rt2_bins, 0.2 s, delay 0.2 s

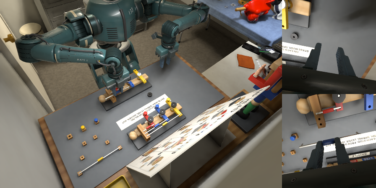R 420 -212 1018, 1 0 -100, 1 100 0, 25. L 400 91 1018, 1 0 -100, 1 100 0, 33. Base. Camera 895 -431 1699, -48 36 -80, 58 82 2

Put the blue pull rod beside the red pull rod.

0 123 137 121 128 128 128 255 128 128 128 128 128 128 177 128 128 128
